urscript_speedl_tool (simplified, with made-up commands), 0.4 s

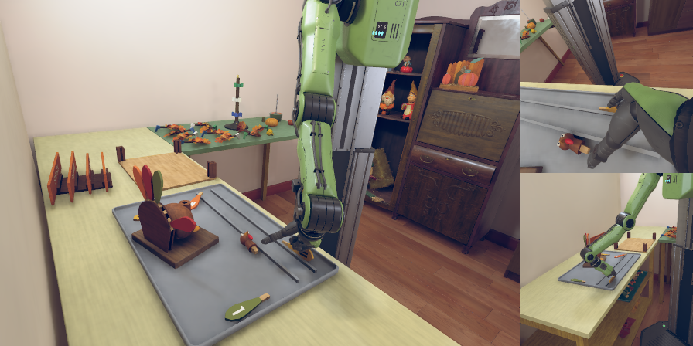R 85 444 642, -63 69 36, 73 37 57, 68, tips 15 -12 123, 15 98 126, 7 43 74, -10 40 66. Base. Camera 495, 2 37 93, 100 -6 0

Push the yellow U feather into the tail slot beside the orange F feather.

speedl(in_tool([0.000, 0.000, 0.000, 0.00, 0.00, 0.00]), a=5)
rq_move(73)
set_thumb([0.000, 0.000, 0.000])
set_index([-0.002, 0.002, -0.002])
set_middle([0.000, 0.000, 0.000])
set_ring([0.000, 0.000, 0.000])
set_base([0.000, 0.000, 0.000])
